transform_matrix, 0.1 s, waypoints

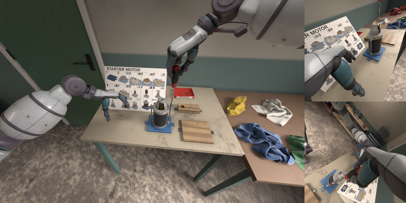R 642 -53 373, 14 8 -99, -33 94 3, 12, tips 21 37 153, 23 81 154, 9 56 79. L 617 245 124, -18 -25 -95, -81 58 1, 111, tips 21 8 153, 34 -123 155, 9 -124 154. Base. Camera 205 8 610, 73 7 -69, 9 -100 0
right matrix: -0.934 -0.328 0.141 0.642 -0.320 0.944 0.081 -0.053 -0.159 0.031 -0.987 0.373; gripper: 0.012; thumb: 0.021 0.037 0.153; index: 0.023 0.081 0.154; middle: 0.009 0.056 0.079
left matrix: -0.552 -0.813 -0.185 0.617 -0.774 0.582 -0.249 0.245 0.310 0.005 -0.951 0.124; gripper: 0.111; thumb: 0.021 0.008 0.153; index: 0.034 -0.123 0.155; middle: 0.009 -0.124 0.154
base: 0.000 0.000 0.000

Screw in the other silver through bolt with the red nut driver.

right matrix: -0.944 0.284 0.166 0.644 0.286 0.958 -0.013 -0.055 -0.163 0.035 -0.986 0.367; gripper: 0.000; thumb: 0.027 0.079 0.134; index: 0.031 0.040 0.136
left matrix: -0.549 -0.816 -0.183 0.619 -0.773 0.579 -0.260 0.245 0.318 -0.001 -0.948 0.125; gripper: 0.112; thumb: 0.021 0.007 0.153; index: 0.033 -0.124 0.155
